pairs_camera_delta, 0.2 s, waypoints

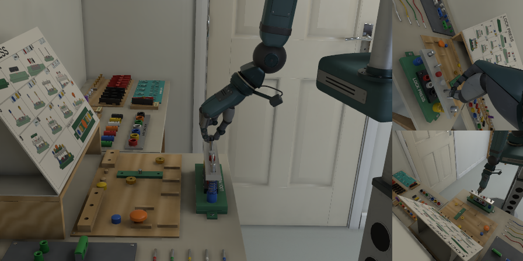R 39 14 1107, -13 78 62, -94 11 -33, 2, tips 15 35 124, 16 60 125, 7 45 63. Base. Camera 558, 3 -93 -37

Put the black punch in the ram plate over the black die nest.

position x=+1 y=+9 z=+4 rotation rx=+0.0 ry=-0.1 rz=+0.0 grip=-2 thumb thumb_x=+1 thumb_y=+13 thumb_z=-4 index index_x=+2 index_y=-12 index_z=-5 middle middle_x=+0 middle_y=+0 middle_z=+0 | base forward=+0 left=+0 turn_left=+0.0
